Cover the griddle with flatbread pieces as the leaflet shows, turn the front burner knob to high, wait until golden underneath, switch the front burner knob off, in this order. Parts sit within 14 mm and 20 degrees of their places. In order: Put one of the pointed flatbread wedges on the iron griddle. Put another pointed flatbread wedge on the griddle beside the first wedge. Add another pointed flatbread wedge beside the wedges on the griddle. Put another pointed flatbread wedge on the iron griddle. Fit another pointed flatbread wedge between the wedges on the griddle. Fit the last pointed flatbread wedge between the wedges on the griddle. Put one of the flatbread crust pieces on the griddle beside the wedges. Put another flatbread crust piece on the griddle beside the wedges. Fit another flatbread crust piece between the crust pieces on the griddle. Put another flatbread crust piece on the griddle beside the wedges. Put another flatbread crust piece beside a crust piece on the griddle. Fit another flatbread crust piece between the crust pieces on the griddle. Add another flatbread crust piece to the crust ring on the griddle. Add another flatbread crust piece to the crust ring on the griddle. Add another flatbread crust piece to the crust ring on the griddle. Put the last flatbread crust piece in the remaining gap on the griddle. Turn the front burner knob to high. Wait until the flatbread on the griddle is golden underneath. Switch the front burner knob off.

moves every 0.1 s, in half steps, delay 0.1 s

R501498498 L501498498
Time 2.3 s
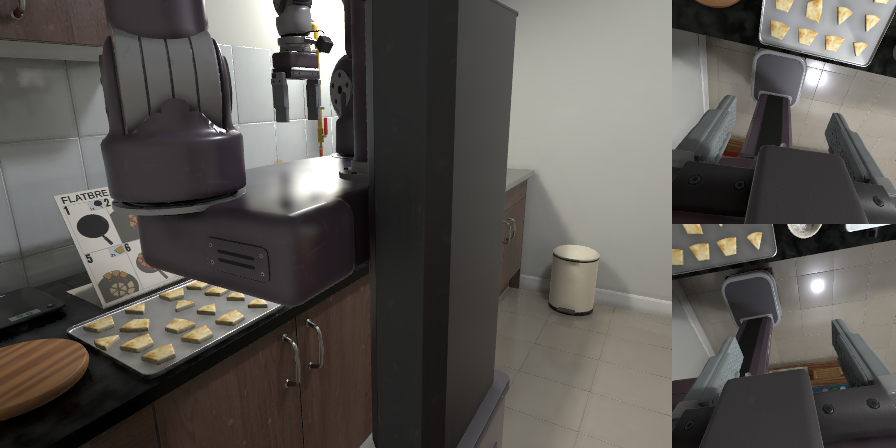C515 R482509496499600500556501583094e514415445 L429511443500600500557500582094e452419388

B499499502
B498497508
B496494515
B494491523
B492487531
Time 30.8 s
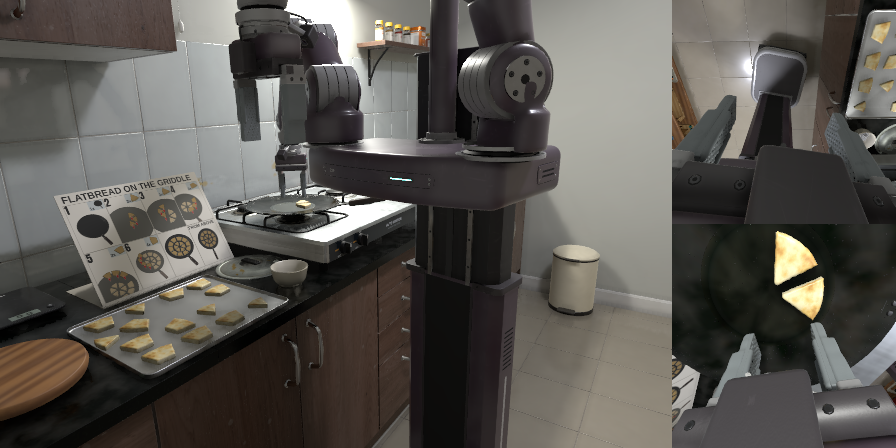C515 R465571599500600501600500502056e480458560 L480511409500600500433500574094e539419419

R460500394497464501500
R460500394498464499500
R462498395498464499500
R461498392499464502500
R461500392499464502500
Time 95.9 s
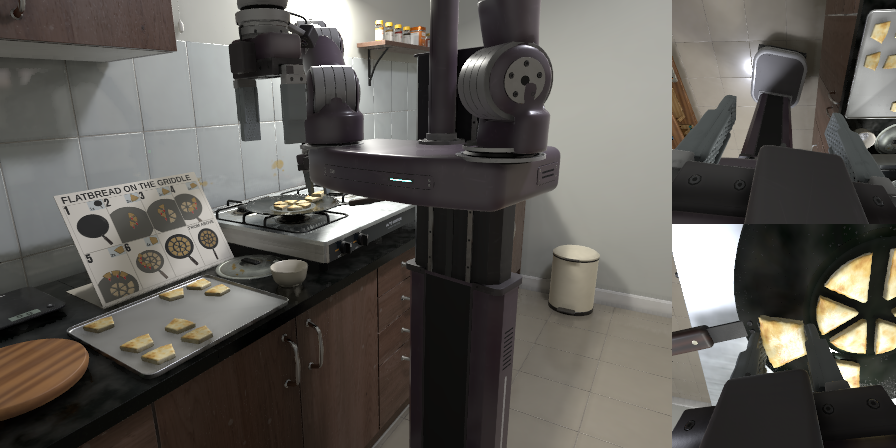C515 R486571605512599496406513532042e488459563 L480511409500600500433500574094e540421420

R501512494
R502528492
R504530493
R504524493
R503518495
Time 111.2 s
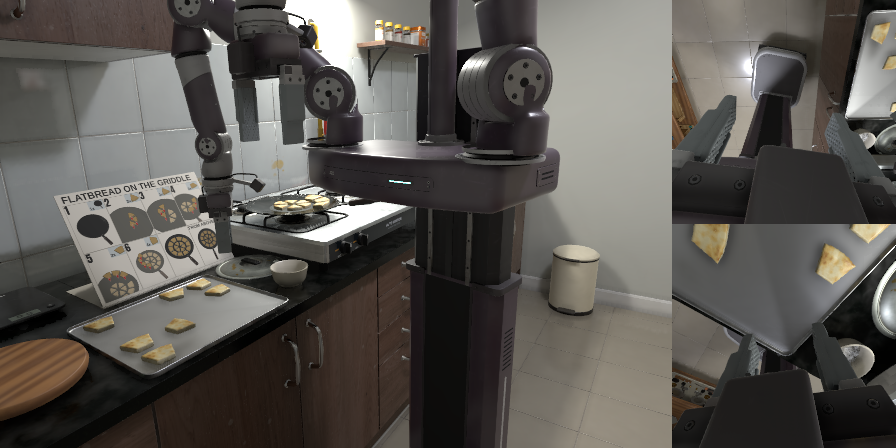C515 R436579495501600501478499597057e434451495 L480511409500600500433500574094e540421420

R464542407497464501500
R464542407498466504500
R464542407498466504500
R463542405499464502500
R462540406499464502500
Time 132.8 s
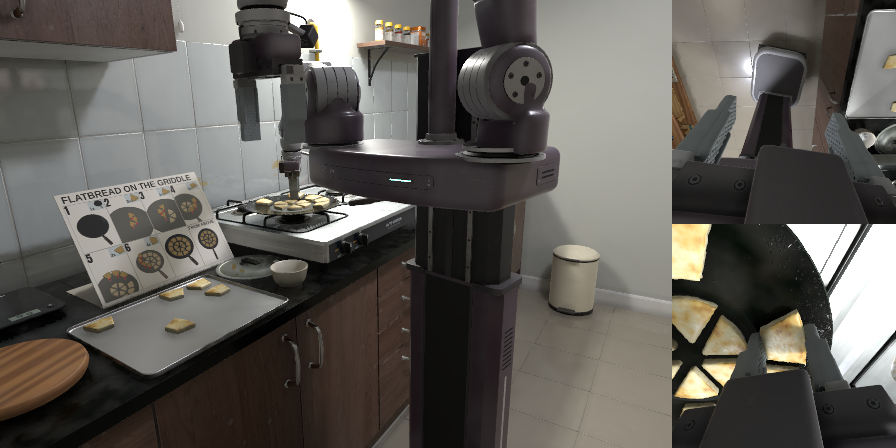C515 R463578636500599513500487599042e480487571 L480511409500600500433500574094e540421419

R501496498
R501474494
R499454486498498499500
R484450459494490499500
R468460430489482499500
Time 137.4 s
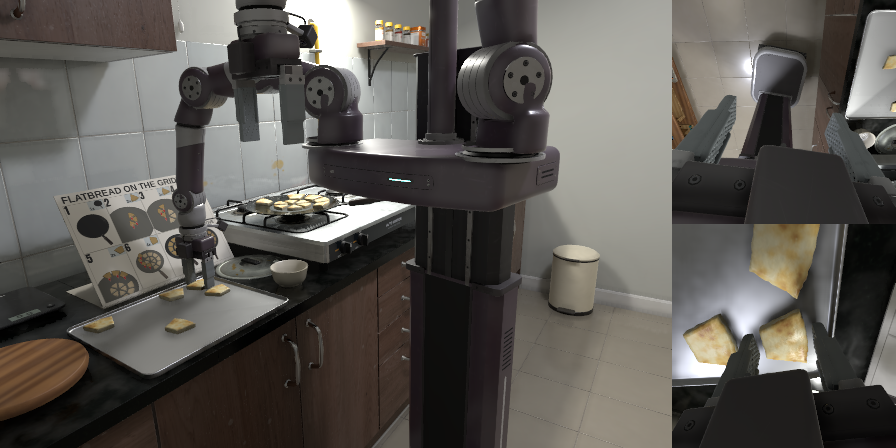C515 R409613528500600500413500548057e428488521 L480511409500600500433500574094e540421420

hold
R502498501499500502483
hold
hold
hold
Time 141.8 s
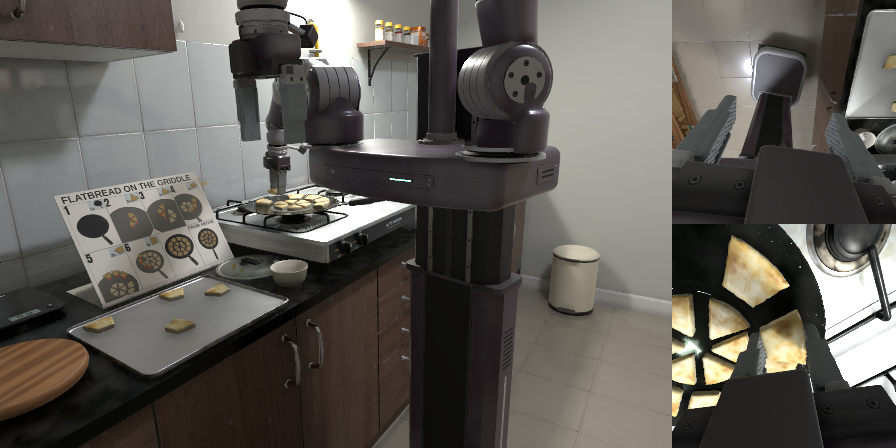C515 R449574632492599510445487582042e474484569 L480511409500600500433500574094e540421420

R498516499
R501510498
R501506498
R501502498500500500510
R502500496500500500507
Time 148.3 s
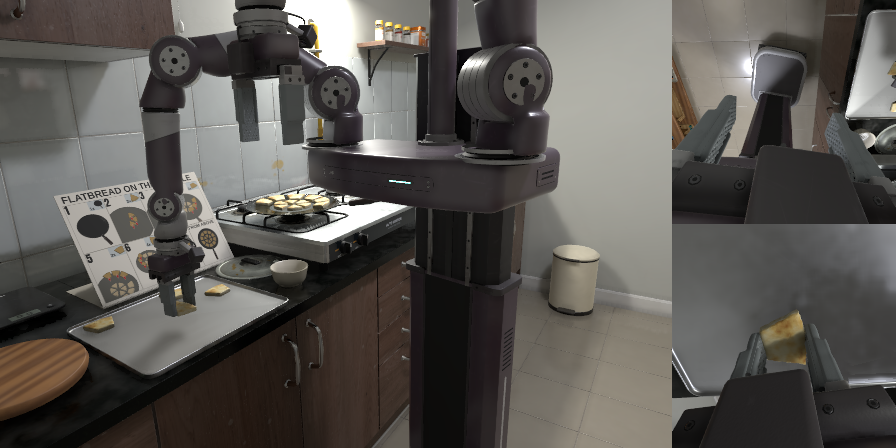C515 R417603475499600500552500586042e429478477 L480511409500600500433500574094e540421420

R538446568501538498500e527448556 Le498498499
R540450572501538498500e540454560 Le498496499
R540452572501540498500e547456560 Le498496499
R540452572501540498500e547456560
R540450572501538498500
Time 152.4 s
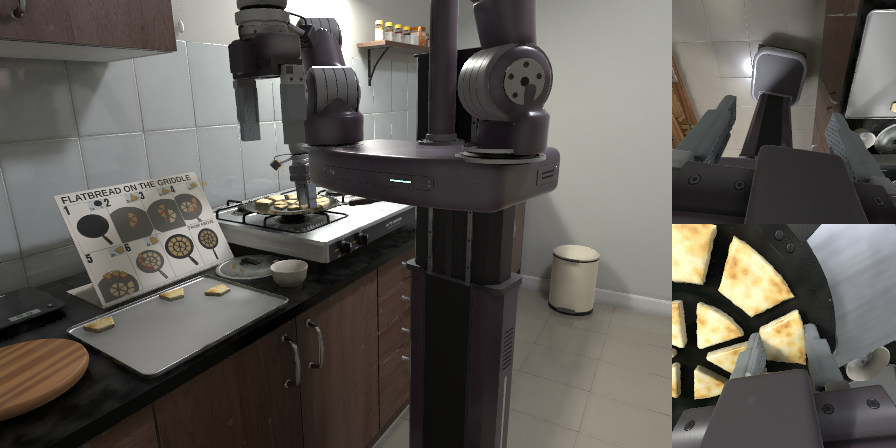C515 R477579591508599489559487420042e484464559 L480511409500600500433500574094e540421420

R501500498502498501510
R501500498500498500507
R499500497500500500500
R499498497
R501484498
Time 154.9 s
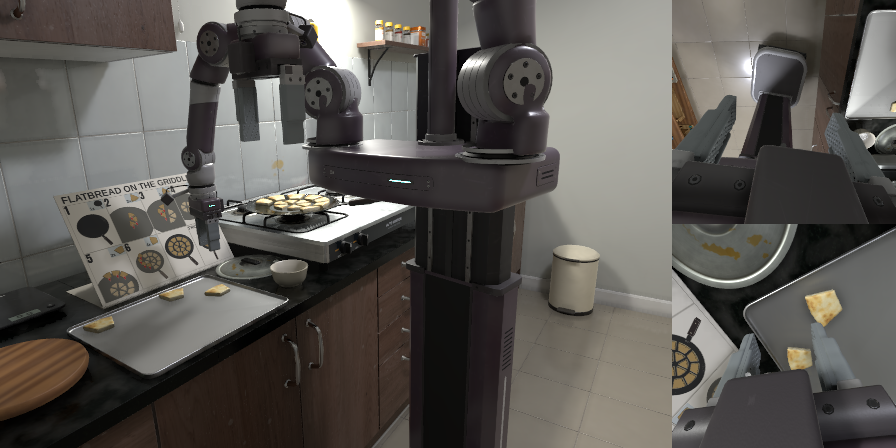C515 R415590530501600500562500421055e439467520 L480511409500600500433500574094e540421420

R440548438
R449540447
R461532458
R476520473
R491508488
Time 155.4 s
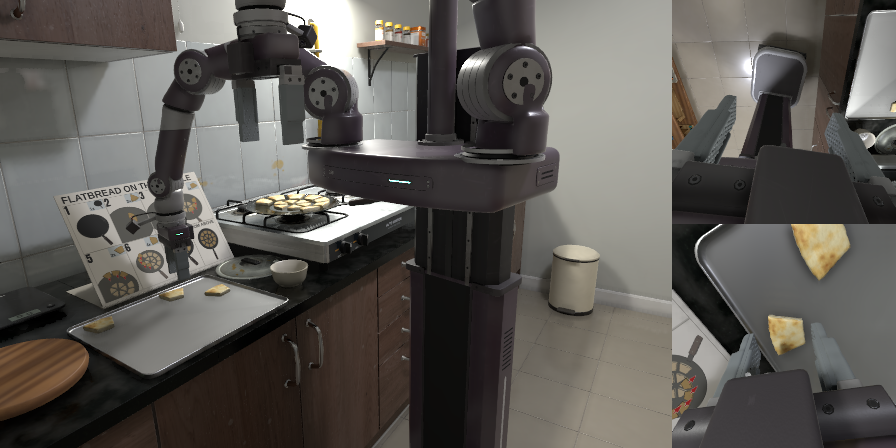C515 R400602515501600500562500421055e430482509 L480511409500600500433500574094e540421420

hold
hold
hold
R503516499
R501534498
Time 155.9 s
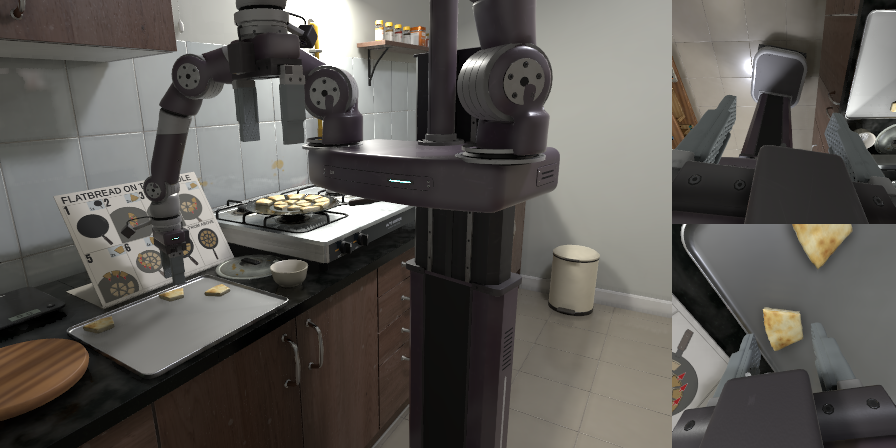C515 R399604514500600500562500421055e429483508 L480511409500600500433500574094e540421420

R501536498
R501528498
R503520499
R503516499
R503510499
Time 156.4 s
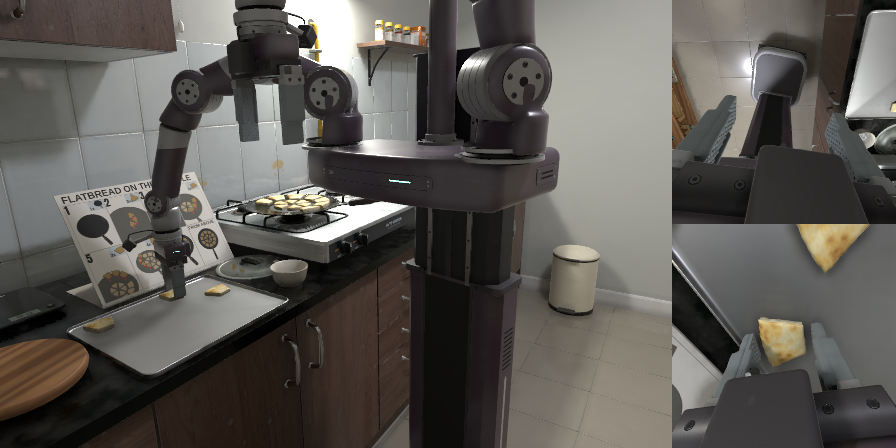C515 R399612513500600500562500421055e428491508 L480511409500600500433500574094e540421420

R503504499
hold
hold
R502496501500500500485
hold
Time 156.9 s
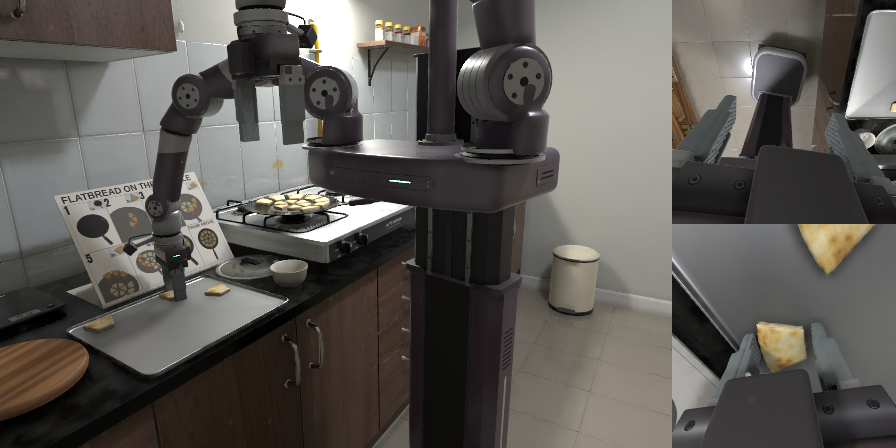C515 R399614513500600500562500421055e428493508 L480511409500600500433500574094e540421420

R503498499
R503498499500500500495
hold
hold
R504474502502498501500
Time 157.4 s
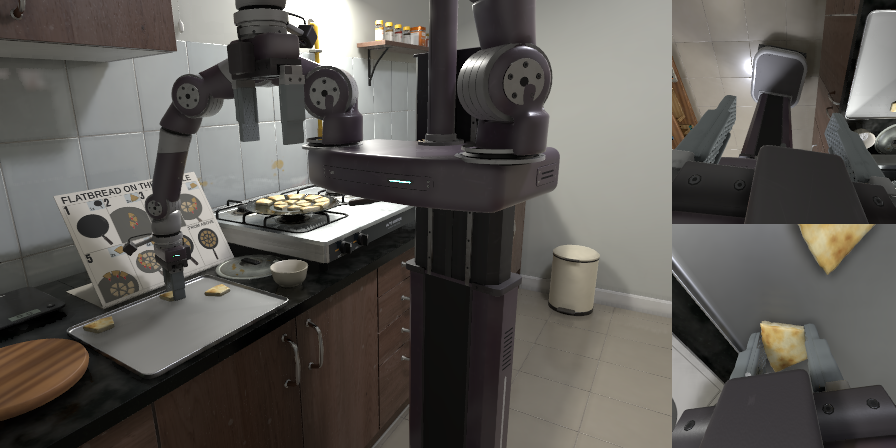C515 R399614513500600500562500421042e428493508 L480511409500600500433500574094e540421420

R506448506502496501500
R515430526500484500500
R528428549498474499500
R537432570498468499500
R544438583501466498500
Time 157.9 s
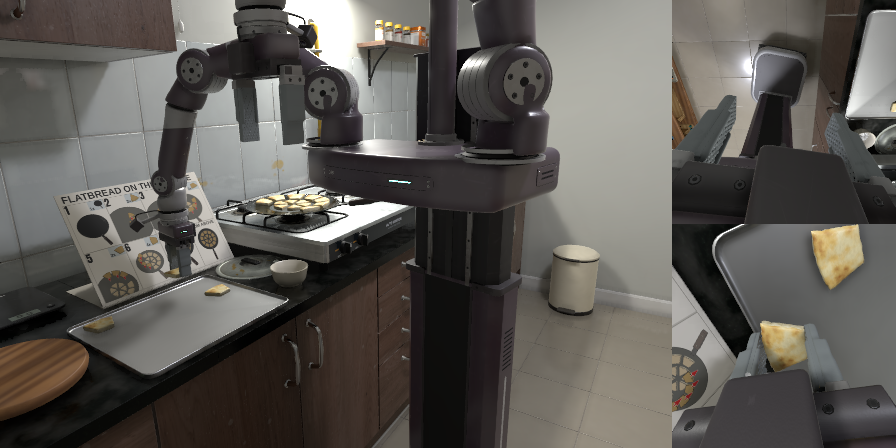C515 R402599521499600500572501431042e431480512 L480511409500600500433500574094e540421420

R543442587501466498500
R543442587501464498500
R545442588501464498500
R545440588501464498500
R545442588501466498500
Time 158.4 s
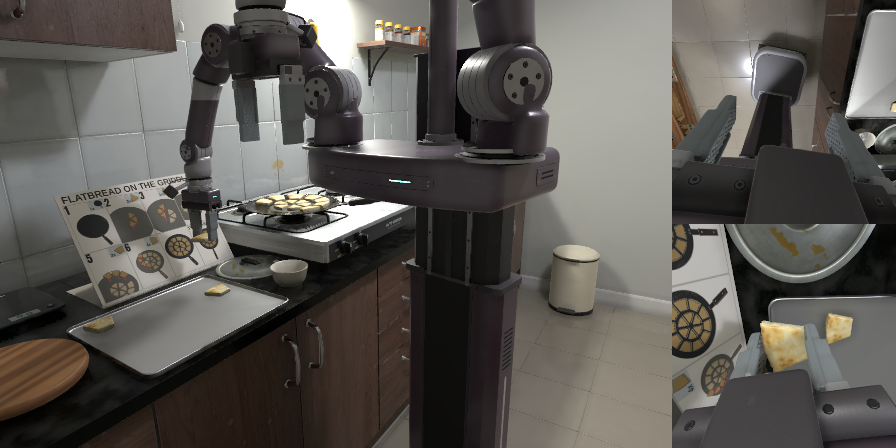C515 R413584544499600500591501458042e442466526 L480511409500600500433500574094e539421419

R547448589501466498500
R547456594501464498500
R548464597501464498500
R548472599503466499500
R548482599502466501500
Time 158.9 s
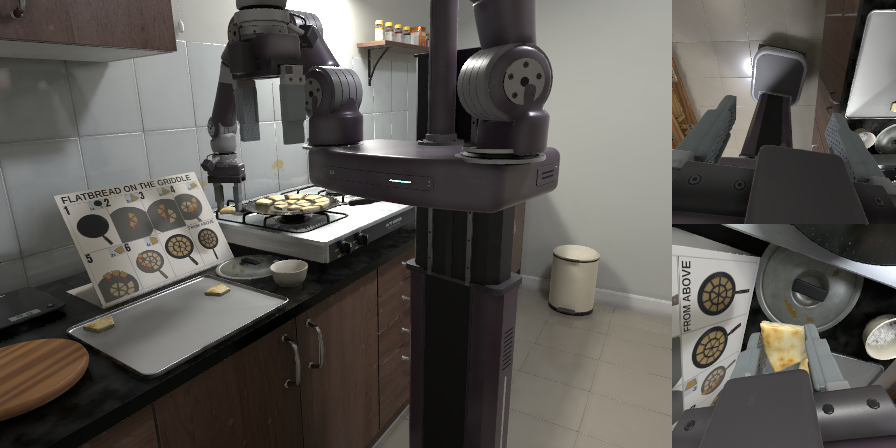C515 R424572569499600499599501490042e454459539 L480511409500600500433500574094e540421420

R548490599499464506500
R547496598499464511500
R546498596500468513500
R541498588500470513500
R534498571501478510500
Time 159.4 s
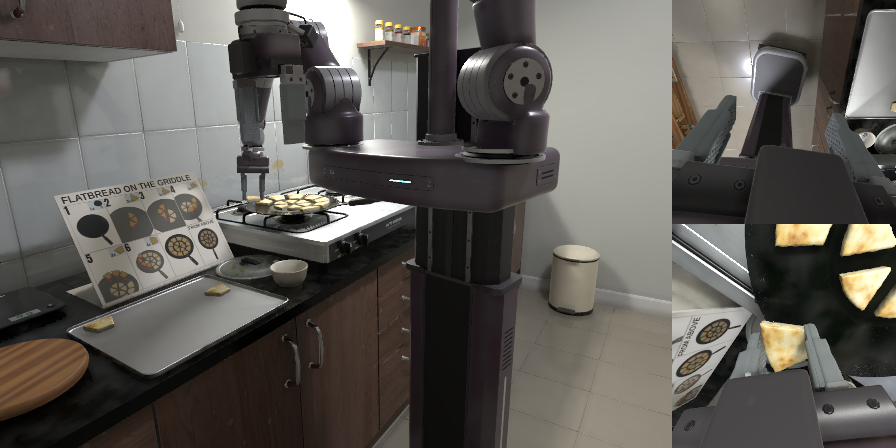C515 R436571596491600496597509522042e465464553 L480511409500600500433500574094e540421419

R525498550502488505500
R515498526503494504500
hold
hold
hold
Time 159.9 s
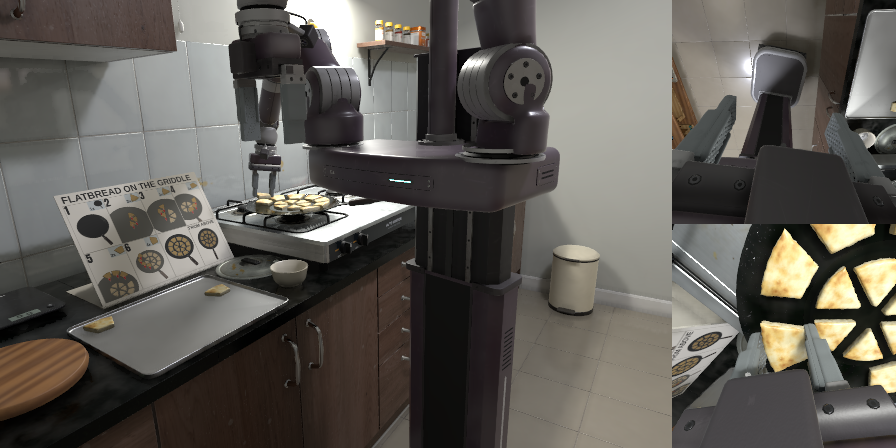C515 R441571605487599496594513530042e471469559 L480511409500600500433500574094e540421419

hold
hold
R498498499
hold
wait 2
R498512495
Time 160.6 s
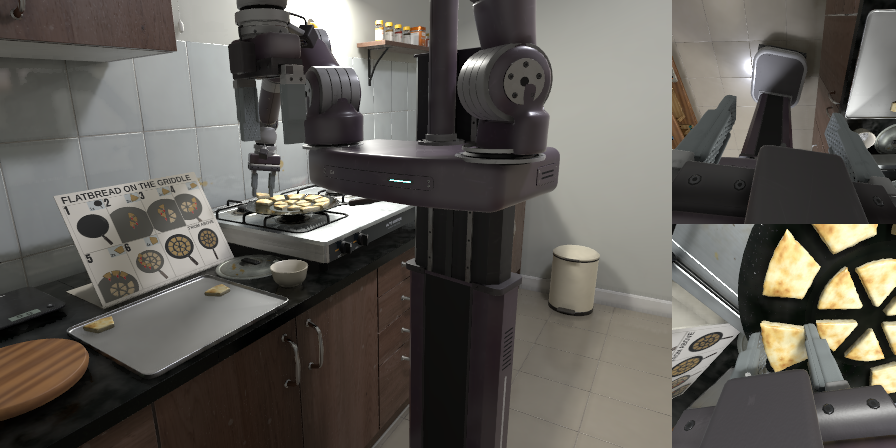C515 R440571606487599496594513530042e471469559 L480511409500600500433500574094e540421420

R497526494498502499500
R497528494
R497524496500502500500
R499518497502502501500
R500512496
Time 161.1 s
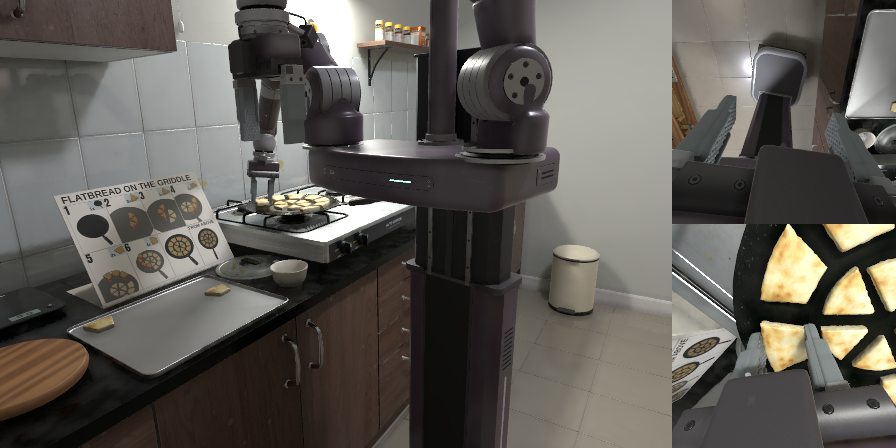C515 R439577605488599495595513529042e469473560 L480511409500600500433500574094e540421420

R500506496
R501502498500500500510
R501500498500500500507
hold
hold
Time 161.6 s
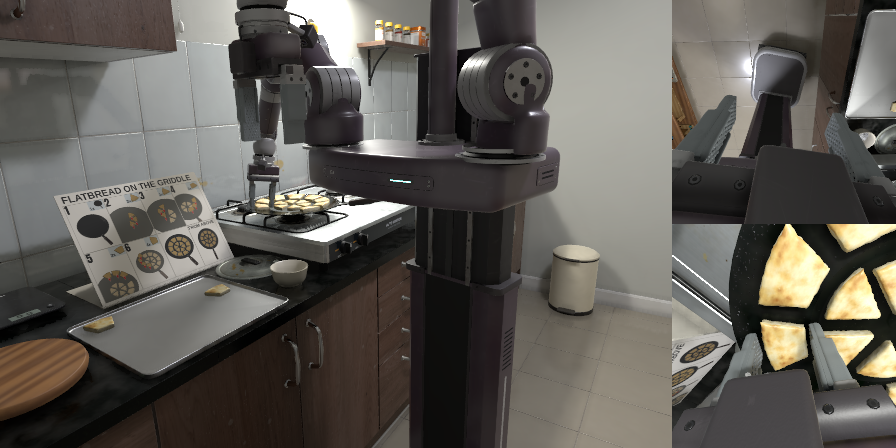C515 R439579605487599496595513528049e469475561 L480511409500600500433500574094e540421420

R502494496
R504474497
R503452490499504497500
R497450460501512494500
R491464425502520488500
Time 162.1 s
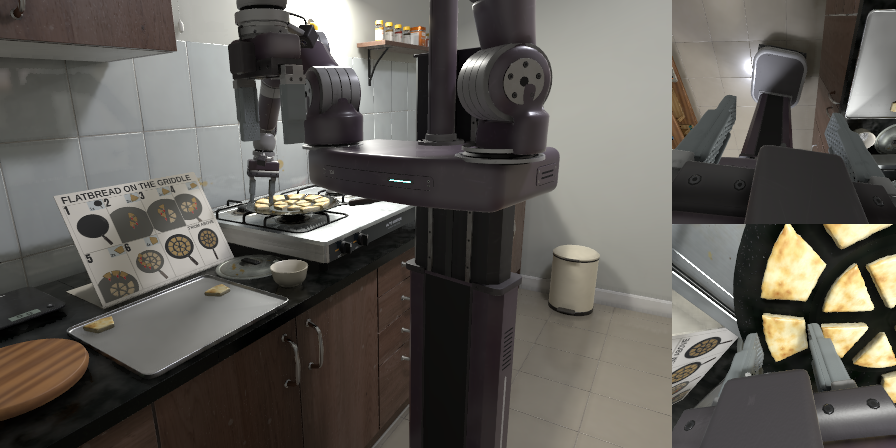C515 R439574604488599496595513527049e470470559 L480511409500600500433500574094e540421420

R485482403501524485500
R480494394503526486510
R480500391501526489500
R481504389500526496500
R480512391499526497500
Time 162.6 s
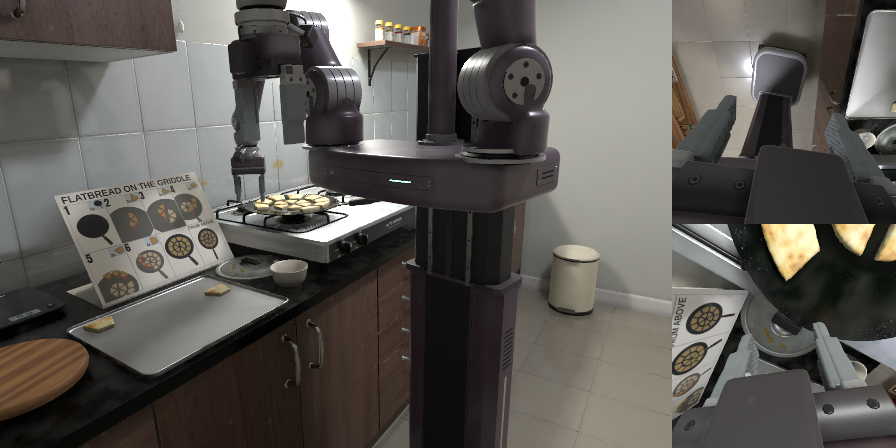C515 R435570579499600500600501506059e462457545 L480511409500600500433500574094e540421420

R480522391498526499500
R480534394497526501500
R481546396497528501500
R483556406499526502500
R483566409499526502500
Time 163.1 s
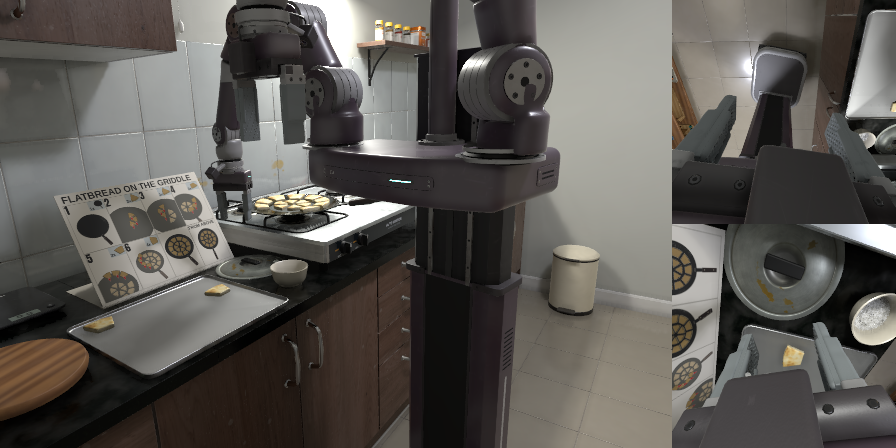C515 R430577551500600500598500481059e453456532 L480511409500600500433500574094e540421420

R483568409499526502500
R484568412499526502500
R486566417499526502500
R487560423499524502500
R489548437499516502500
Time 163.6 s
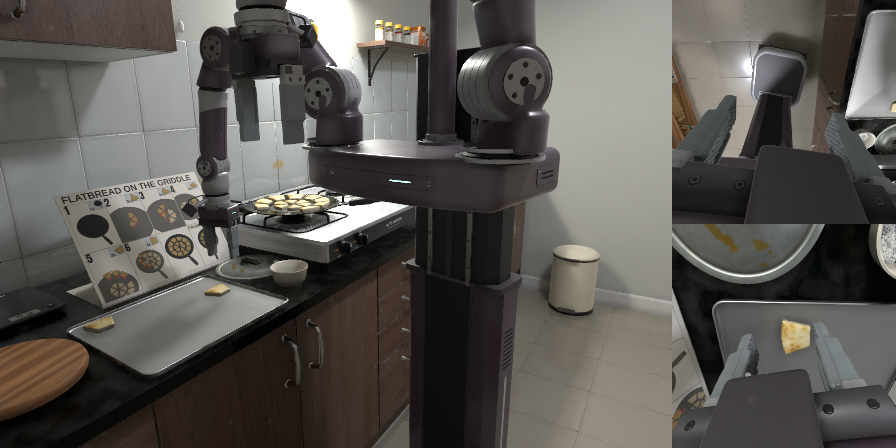C515 R426596527501600500590500457059e441470521 L480511409500600500433500574094e540421420

R492536452499508502500
R496518473499504502500
hold
hold
hold
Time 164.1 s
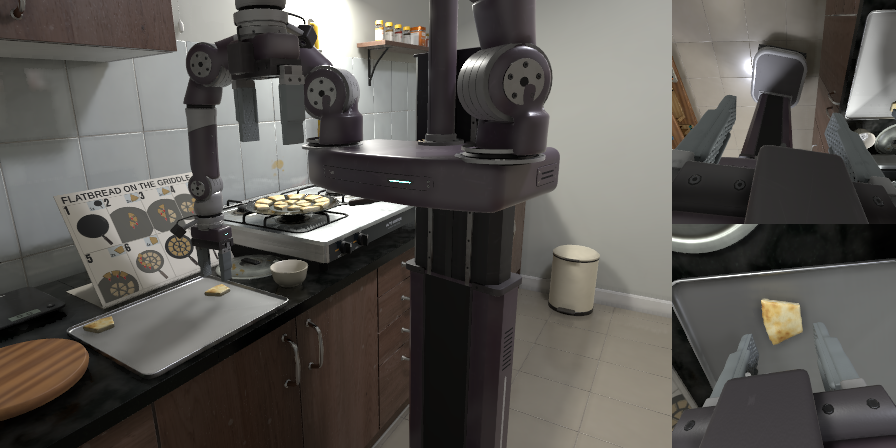C515 R424604517500600500586500450059e436477514 L480511409500600500433500574094e540421420

hold
hold
hold
R504498500
hold
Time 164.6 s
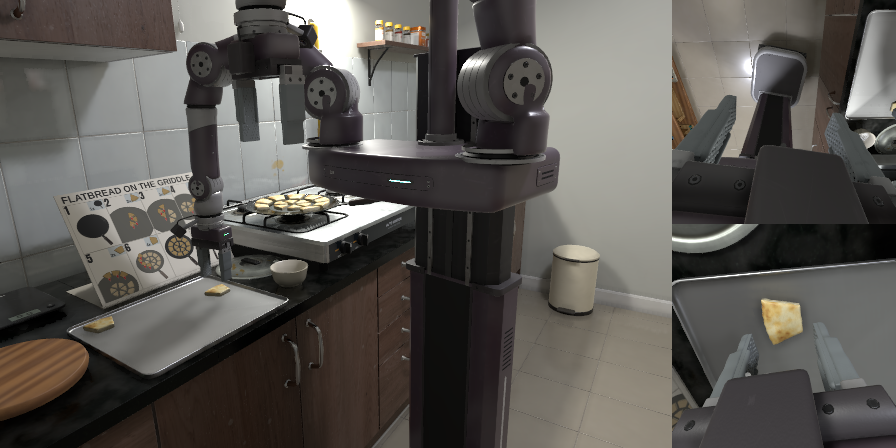C515 R424604517500600500586500450059e436477514 L480511409500600500433500574094e540421420

hold
hold
R502516501
R501534503
R501536503e502538501 Le500498500
R501528503e508532498 Le496498498
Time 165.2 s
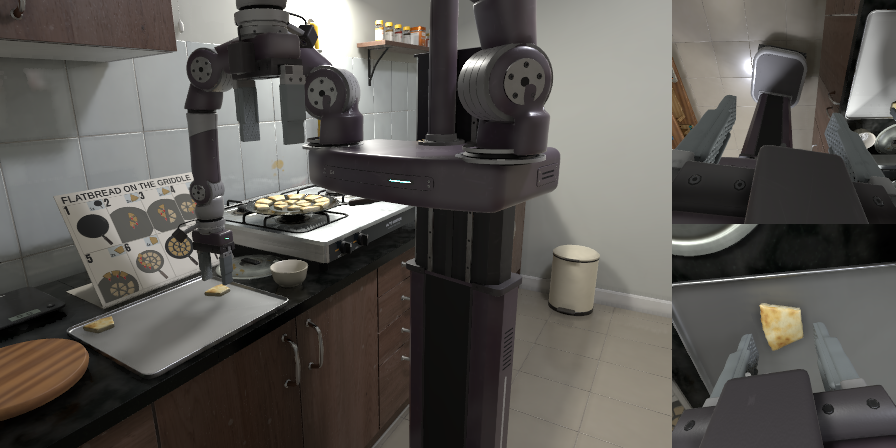C515 R424608517500600500586500450059e435481514 L480511409500600500433500574094e540421420

R502520501e505524498
R504514500e505518498 Le502502501
R504508500
R502504501
R503502499
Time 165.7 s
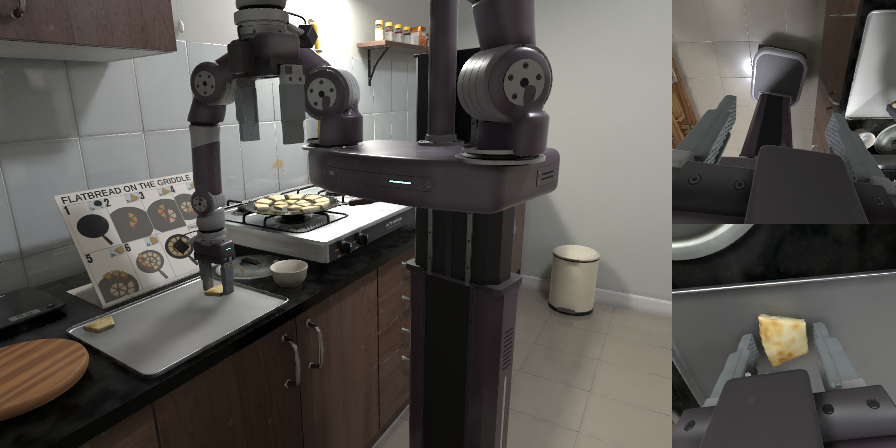C515 R424613518500600500586500450059e437487514 L480511409500600500433500574094e540420420

hold
hold
R501498498500500500481
hold
hold
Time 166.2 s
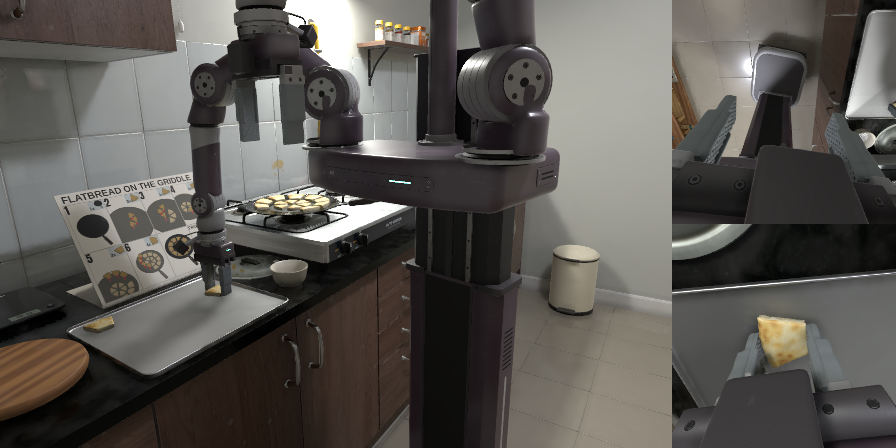C515 R424614517500600500586500450044e437487514 L480511409500600500433500574094e540421420

R502498501
hold
R502498501502500501496
hold
hold
hold
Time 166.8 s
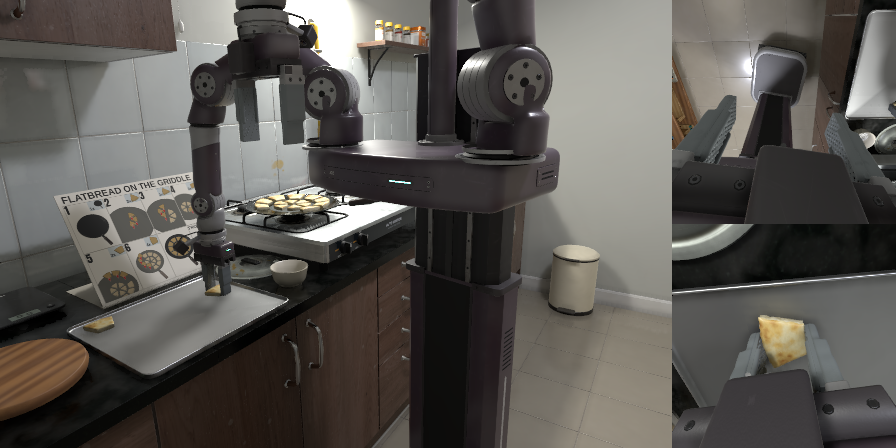C515 R424614518500600500586500450042e437487514 L480511409500600500433500574094e540421420

R503474499500498500500
R505450503500494500500
R511436517498482499500
R515432531498470499500
R519436545501464498500
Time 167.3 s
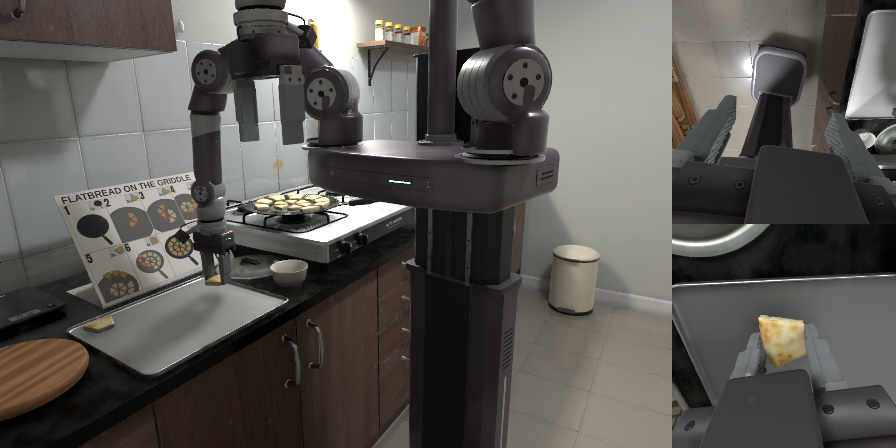C515 R425605519499600500590501456042e439479515 L480511409500600500433500574094e539421420

R523442554501462498500
R525444559501462498500
R524444561501462498500
R525446559501464498500
R525446559499464497500
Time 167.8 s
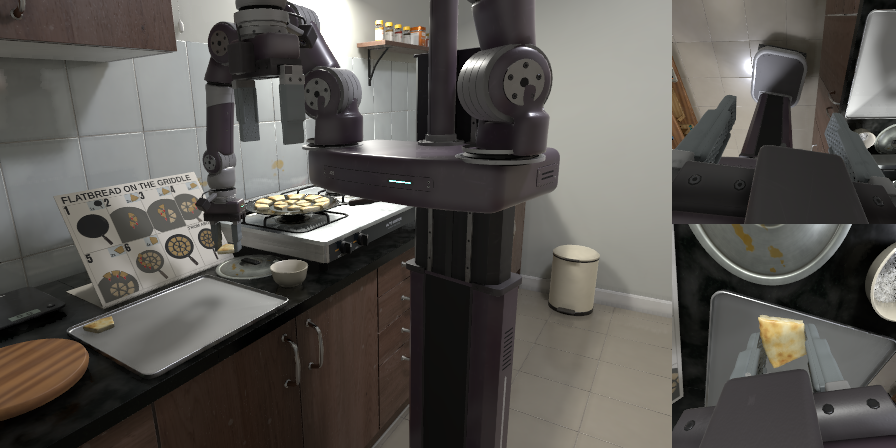C515 R430589533499600500599501489042e447464524 L480511409500600500433500574094e539421420

R525448559499462497500
R524448561500462500500
R527454563501462498500
R527462567501462498500
R527468572501462498500
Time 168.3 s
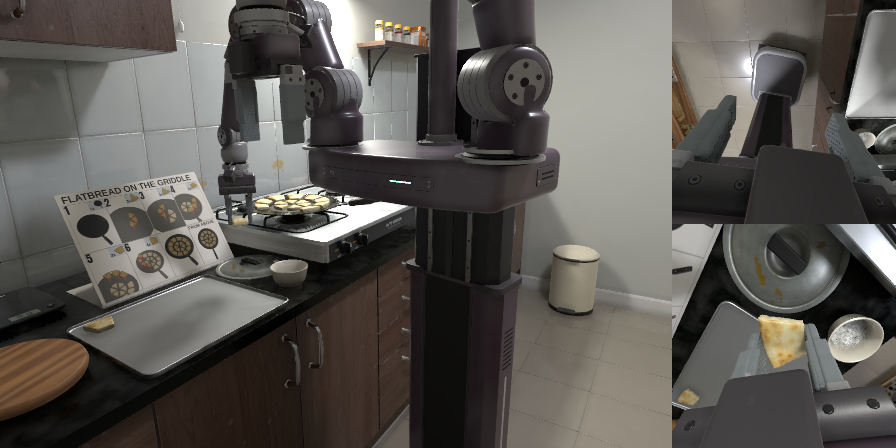C515 R435576550500600500597501524042e458454532 L480511409500600500433500574094e539421420

R529474573500464500500
R529482573499464502500
R529490573496464503500
R527494572494464506500
R528498570493464508500
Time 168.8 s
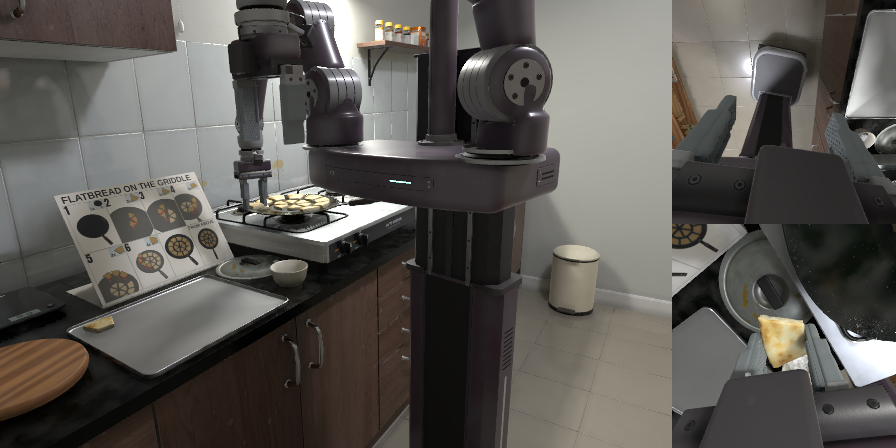C515 R442571570498600497583503556042e466454541 L480511409500600500433500574094e540421420

R526498569493464508500
R524498568496466507500
R524498561497474505500
R520498547499482506500
R512498525
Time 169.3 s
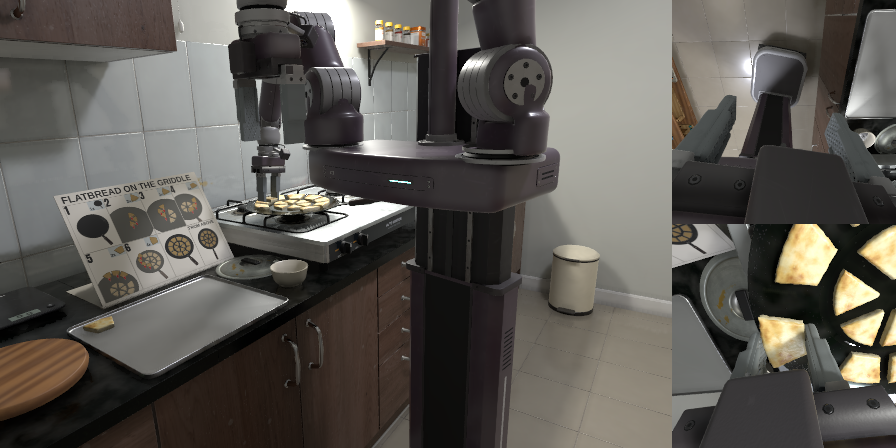C515 R448571589493599490561512578042e473461553 L480511409500600500433500574094e540421419

hold
R501498498501500498500
hold
hold
hold
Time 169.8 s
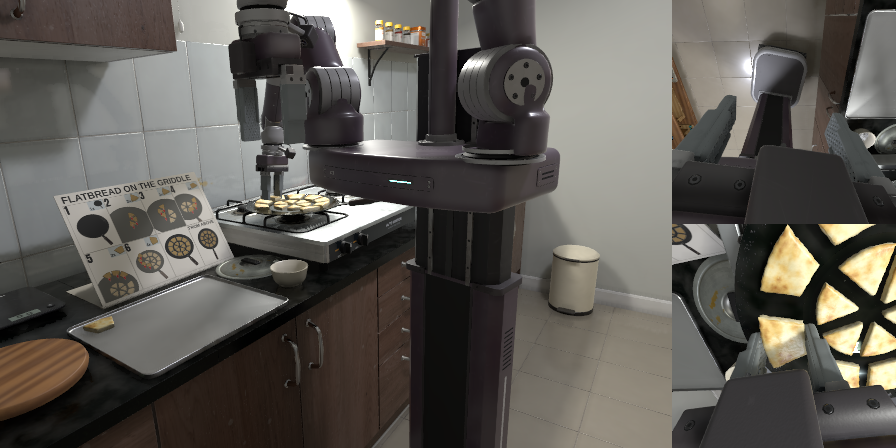C515 R450571592493599490558513581042e474462555 L480511409500600500433500574094e540421420

hold
R501512494
R500526491
R498530492500498500500
R498524495
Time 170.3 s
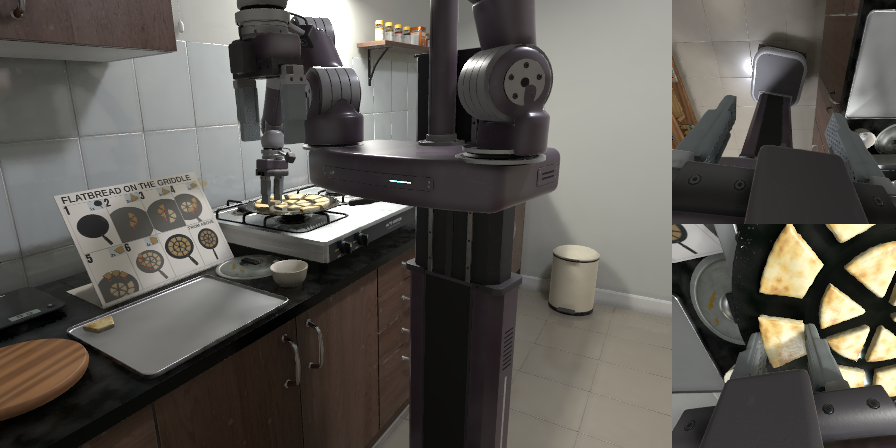C515 R450575591493599489558513581042e474464555 L480511409500600500433500574094e540421420

R500516496
R500512496
R500508496
R501504498502500501510
R501500498500500500507
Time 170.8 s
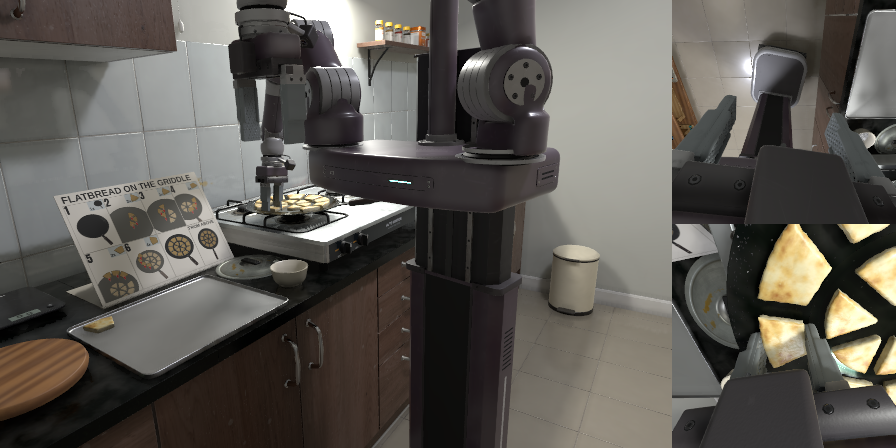C515 R449579591493599490557513581042e473468556 L480511409500600500433500574094e540421419

hold
hold
R501494498
R501474498
R498452495503504499500
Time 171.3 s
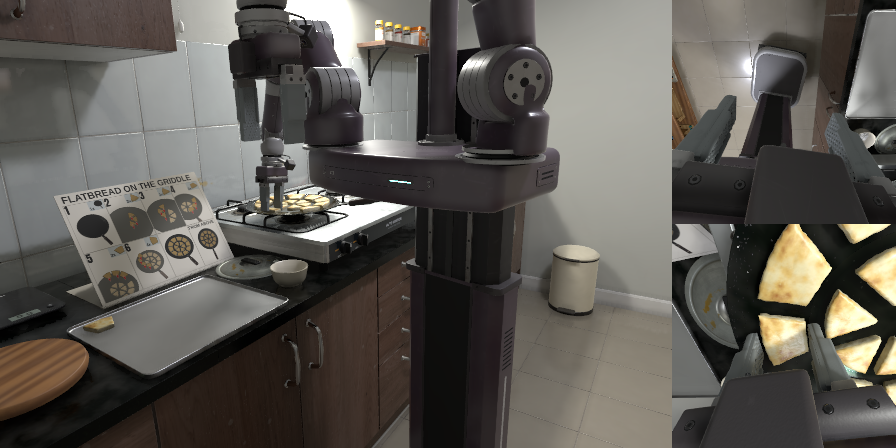C515 R449578590493599489557513581049e473468556 L480511409500600500433500574094e540421420

R480452469505516496500
R462464440507528492500
R449482422510532490500
R442496414509534491507
R440504413506536494500
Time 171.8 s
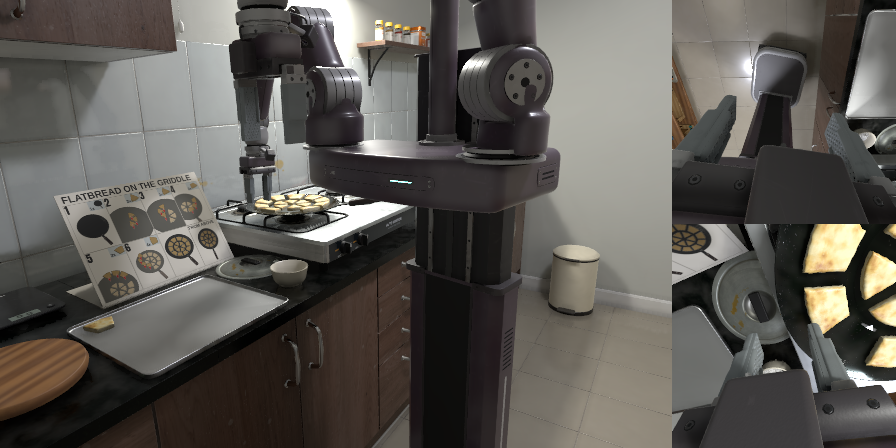C515 R441570577498600497573504568053e467456546 L480511409500600500432500574094e540421420

R441506411503536495500
R440512410501536498500
R440516410499536502500
R441522408499536502500
R440528410499536502500
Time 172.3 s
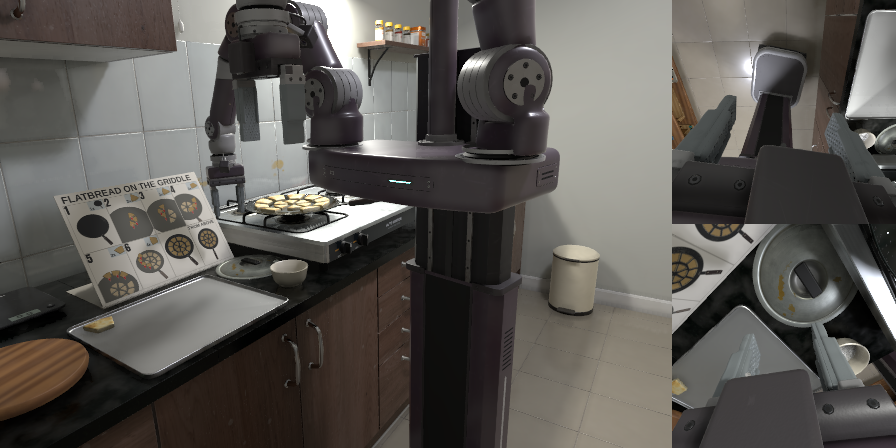C515 R424573553500600500592499539056e455455532 L480511409500600500433500574094e540421420

R441532411499536502500
R441532411499536502500
R440532413499536502500
R441534411499536502500
R441534411498536504500
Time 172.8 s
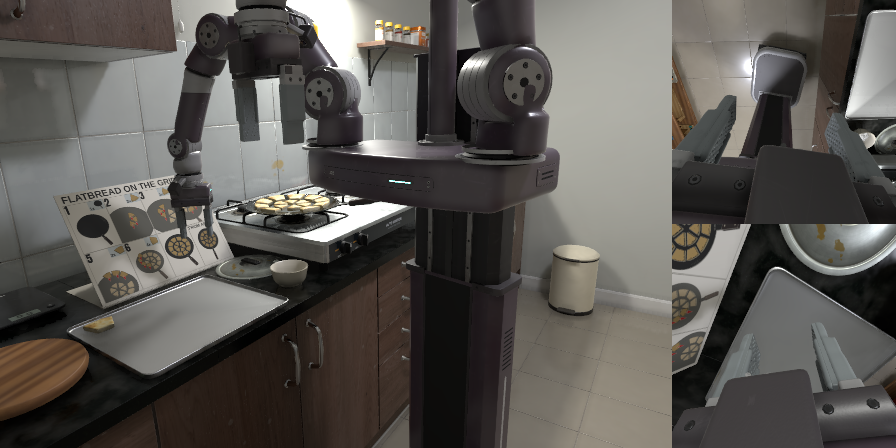C515 R408582529501600501600499506056e442462518 L480511409500600500433500574094e540421420

R440532413498536504500
R440532413499536502500
R441534411499538502500
R441534411498538504500
R440532413498536504500
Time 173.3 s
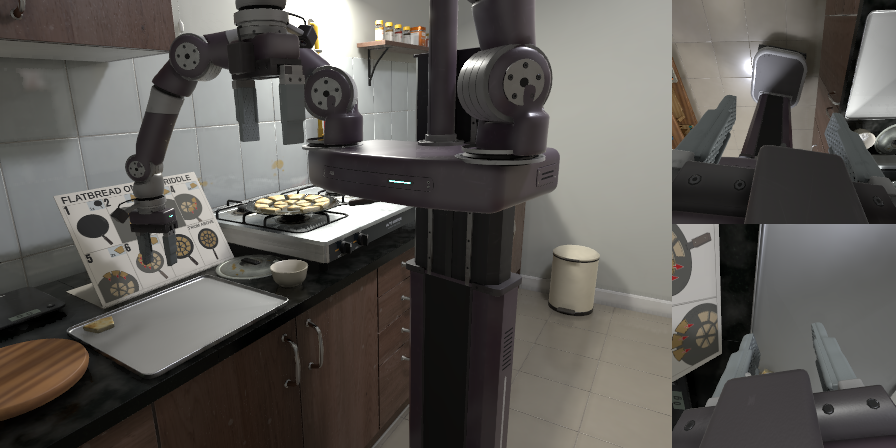C515 R392591505501600501596499471056e431474503 L480511409500600500433500574094e540421420

R442532414499536502500
R442532414499536502500
R445530418498534504500
R450528425498530504500
R458524439499520502500
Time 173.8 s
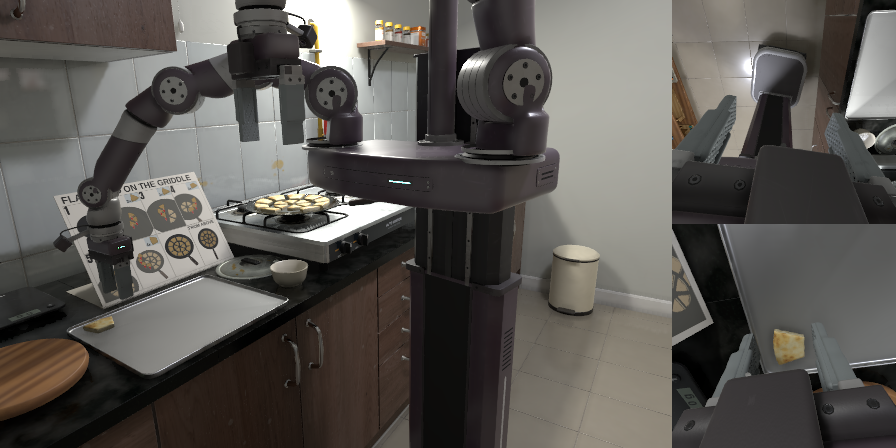C515 R377600482501600500581499441056e425491488 L480511409500600500433500574094e540420420

R469518453499510502500
R484508475
hold
hold
hold
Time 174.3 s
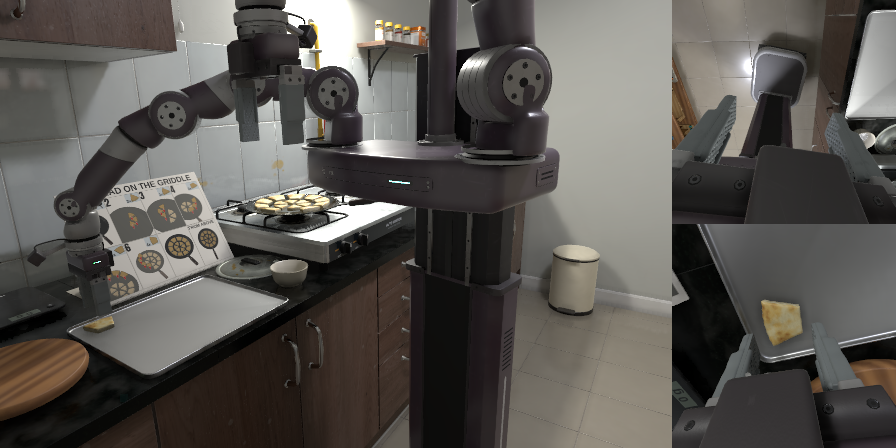C515 R371604474501600500577500436056e424502483 L480511409500600500433500574094e540420420

hold
hold
R503516499
R504532497
R504534497
R503528499
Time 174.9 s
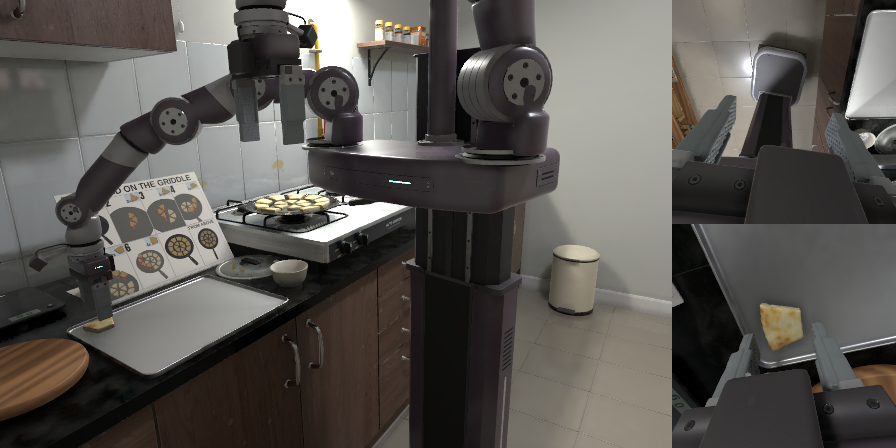C515 R371608474501600500577499436056e424506483 L480511409500600500433500574094e540420420

R504522500
R504514500
R503508499
R502504501
hold
